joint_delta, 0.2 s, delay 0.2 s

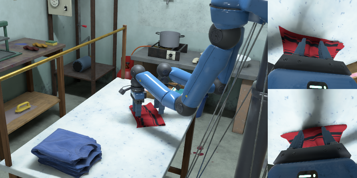R joints -29 -2 115 0 -110 -9, 380 -50 36, 4 3 -100, -61 79 0, 63. L joints -25 15 93 1 -108 -117, 476 27 31, -2 -2 -100, 62 -79 0, 45. Torso joints 670. Base. Camera -20 1340 759, 34 -86 -39, -92 -39 5

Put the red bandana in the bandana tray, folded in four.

R499502491500507501500 L520513481499504479500 B500500500
